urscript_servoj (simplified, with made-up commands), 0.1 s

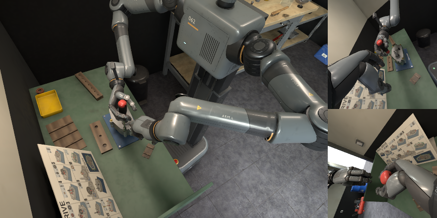R joints 34 64 -70 120 36 6 126, 479 15 1148, -22 98 0, 91 20 -37, 25, tips 17 26 123, 25 67 125, 6 67 124, -14 68 121. L joints 68 83 -70 125 110 -46 -29, 492 140 1164, 0 -1 -100, -22 97 -1, 58, tips 16 -9 124, 27 -84 125, 6 -84 125, -13 -40 67. Torso joints 843. Base. Camera 698 393 1807, -42 -39 -82, -77 63 10
right: servoj([0.5923, 1.1195, -1.2225, 2.0897, 0.6222, 0.1048, 2.1917])
right: rq_move(190)
right: set_thumb([0.017, 0.026, 0.123])
right: set_index([0.025, 0.067, 0.125])
right: set_middle([0.006, 0.067, 0.124])
right: set_ring([-0.014, 0.068, 0.121])
left: servoj([1.1852, 1.4562, -1.2177, 2.1743, 1.9141, -0.8079, -0.5090])
left: rq_move(102)
left: set_thumb([0.016, -0.009, 0.124])
left: set_index([0.027, -0.084, 0.125])
left: set_middle([0.006, -0.084, 0.125])
left: set_ring([-0.013, -0.040, 0.067])
set_torso([0.843])
set_base([0.000, 0.000, 0.0000])

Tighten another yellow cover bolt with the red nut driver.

right: servoj([0.9597, 1.1687, -1.6041, 1.9851, 0.5892, 0.3767, 2.3321])
right: rq_move(189)
right: set_ring([-0.015, 0.068, 0.121])
left: servoj([1.1848, 1.4546, -1.2175, 2.1713, 1.9163, -0.8088, -0.5114])
left: rq_move(101)
left: set_thumb([0.017, -0.009, 0.123])
set_base([0.000, 0.000, -0.0005])
